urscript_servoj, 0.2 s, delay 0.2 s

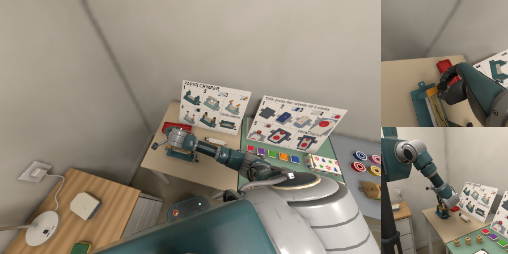R joints 20 25 -52 105 3 -71 49, 477 -13 104, 0 0 -100, 99 14 0, 19, tips 16 30 124, 24 64 125, 6 64 125, -10 42 56, -22 42 51. Torso joints 871. Base. Head -17 57. Camera 120 -24 779, 52 -15 -84, -29 -96 0
servoj([0.3411, 0.4337, -0.9129, 1.8354, 0.0595, -1.2399, 0.8499])
rq_move(205)
set_thumb([0.016, 0.030, 0.124])
set_index([0.024, 0.064, 0.125])
set_middle([0.006, 0.064, 0.125])
set_ring([-0.010, 0.042, 0.056])
set_little([-0.022, 0.042, 0.051])
set_torso([0.871])
set_base([0.000, 0.000, 0.0000])
set_head([-0.2936, 0.9995])

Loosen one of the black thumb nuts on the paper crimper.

servoj([0.3802, 0.5092, -0.9411, 1.8429, 0.2165, -1.1074, 0.6746])
rq_move(244)
set_thumb([0.017, 0.052, 0.116])
set_index([0.022, 0.052, 0.121])
set_middle([0.006, 0.052, 0.120])
set_ring([-0.010, 0.044, 0.055])
set_little([-0.021, 0.042, 0.051])
set_base([0.000, 0.000, 0.0003])
